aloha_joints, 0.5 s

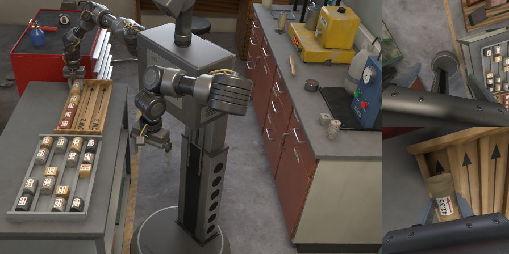R joints 73 96 -136 69 -29 21 24, 118 -793 885, 0 0 -100, -77 64 0, 47. L joints 133 39 -111 135 -71 28 -155, 385 246 1242, 0 0 -100, 34 -94 0, 110. Torso joints 877. Base. Camera 978 1039 2128, -55 -57 -61, -75 66 5
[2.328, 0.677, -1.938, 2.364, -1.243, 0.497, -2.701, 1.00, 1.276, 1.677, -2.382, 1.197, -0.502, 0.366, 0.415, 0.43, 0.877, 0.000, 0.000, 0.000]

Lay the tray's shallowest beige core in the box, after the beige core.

[2.329, 0.680, -1.938, 2.365, -1.243, 0.497, -2.702, 1.00, 1.132, 1.578, -2.461, 1.167, -0.264, 0.396, 0.583, 0.27, 0.877, 0.000, 0.000, 0.000]
